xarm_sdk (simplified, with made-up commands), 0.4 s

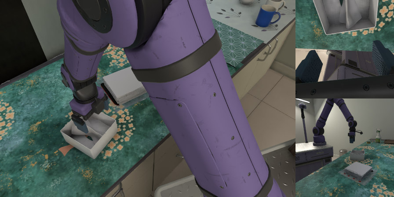R 463 -538 1035, -1 1 -100, -76 -65 0, 94. Camera 437 -74 1619, -21 -62 -76, -95 33 0
arm.set_servo_cartesian([463.3, -538.0, 1034.8, 179.8, 0.6, -49.6])
arm.set_gripper_position(850)

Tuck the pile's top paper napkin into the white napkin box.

finish()
